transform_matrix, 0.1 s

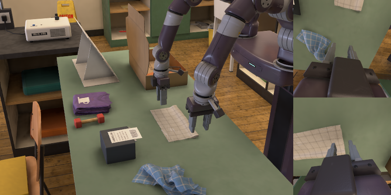R 467 -130 48, -1 5 -100, 2 -100 -5, 41. L 459 283 155, -2 -20 -98, -100 -1 2, 41. Base. Camera 888 1243 815, -22 -86 -47, -97 25 -1
right matrix: 1.000 0.020 -0.010 0.467 0.021 -0.999 0.048 -0.130 -0.009 -0.048 -0.999 0.048; gripper: 0.041
left matrix: 0.013 -1.000 -0.019 0.459 -0.981 -0.009 -0.195 0.283 0.195 0.021 -0.981 0.155; gripper: 0.041
base: 0.000 0.000 0.000

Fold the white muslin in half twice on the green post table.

right matrix: 1.000 0.022 -0.010 0.466 0.022 -0.999 0.048 -0.128 -0.009 -0.048 -0.999 0.040
